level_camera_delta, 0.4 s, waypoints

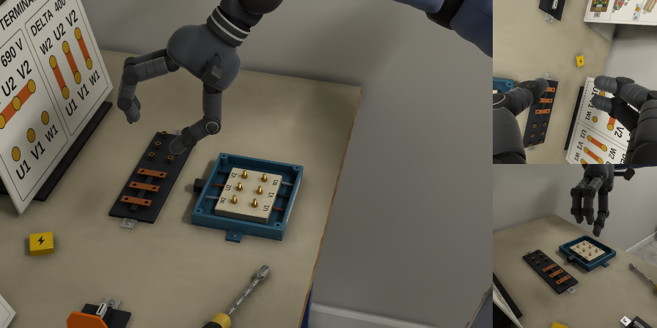R -129 698 1013, -59 79 -16, -80 -60 1, 65, tips 0 -52 177, 15 35 163, -15 35 163. Base. Camera 1718, 1 60 80, 100 -2 0

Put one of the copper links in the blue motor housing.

R483542525535468477465t500521482i500482497m500482497 B500500500
